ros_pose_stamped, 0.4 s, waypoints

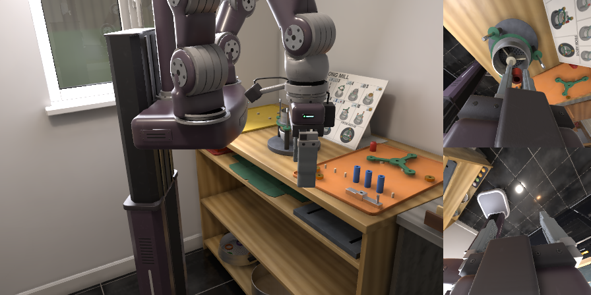R 274 -389 300, 0 0 -100, 0 -100 0, 94. L 335 491 237, 0 -4 -100, 99 -11 0, 23. Base. Camera 213 -991 572, -13 92 -36, 99 12 -5
right_pose: {position: {x: 0.2740, y: -0.3894, z: 0.2996}, orientation: {x: -1.000, y: 0.000, z: 0.001, w: 0.000}}
right_gripper: {position: 0.0940}
left_pose: {position: {x: 0.3354, y: 0.4912, z: 0.2375}, orientation: {x: 0.744, y: 0.668, z: -0.015, w: 0.016}}
left_gripper: {position: 0.0226}
base: {forward: 0.0000, left: 0.0000, turn_left: 0.000}

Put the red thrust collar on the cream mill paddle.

right_pose: {position: {x: 0.2738, y: -0.3894, z: 0.2996}, orientation: {x: -1.000, y: 0.000, z: 0.000, w: 0.000}}
left_pose: {position: {x: 0.3168, y: 0.4770, z: 0.2184}, orientation: {x: 0.744, y: 0.668, z: -0.015, w: 0.016}}
left_gripper: {position: 0.0003}
base: {forward: -0.0001, left: 0.0002, turn_left: 0.000}
